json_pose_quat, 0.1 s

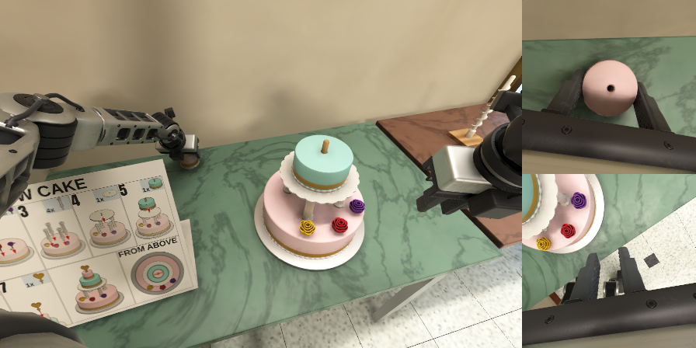R 409 -158 280, 29 5 -96, 18 -98 0, 25. L 616 442 40, 48 15 -86, 29 -96 0, 60. Base. Head 18 46. Camera 116 25 577, 66 21 -72, 31 -95 0
{"right": {"position": [0.409, -0.158, 0.280], "rotation": [0.014, -0.985, -0.087, -0.147], "gripper": 0.025}, "left": {"position": [0.616, 0.442, 0.040], "rotation": [0.040, -0.955, -0.144, -0.257], "gripper": 0.060}, "base": [0.000, 0.000, 0.000], "head": [0.315, 0.806]}

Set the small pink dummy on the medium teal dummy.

{"right": {"position": [0.408, -0.158, 0.280]}, "left": {"position": [0.616, 0.442, 0.050], "gripper": 0.051}, "head": [0.313, 0.805]}
